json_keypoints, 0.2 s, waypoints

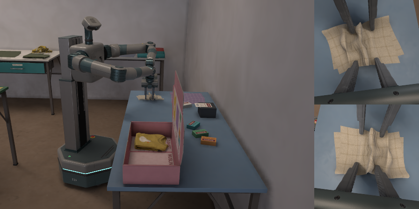R 569 28 20, -11 30 -95, 94 33 0, 46. L 534 130 23, 11 -31 -94, -94 -33 0, 45. Base. Camera 1259 -2016 752, -27 90 -34, 95 30 3
{"right": {"points": [582.2, -8.5, 133.7, 538.0, 16.9, 20.2, 600.2, 38.6, 19.9]}, "left": {"points": [521.3, 167.3, 136.4, 503.2, 119.0, 23.2, 564.8, 140.9, 22.9]}, "base": [0.0, 0.0, 0.000]}

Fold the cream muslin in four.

{"right": {"points": [582.6, -8.9, 145.3, 530.3, 13.8, 31.8, 608.9, 41.2, 31.6]}, "left": {"points": [521.2, 167.2, 148.2, 493.6, 116.4, 34.8, 573.6, 144.3, 34.5]}}
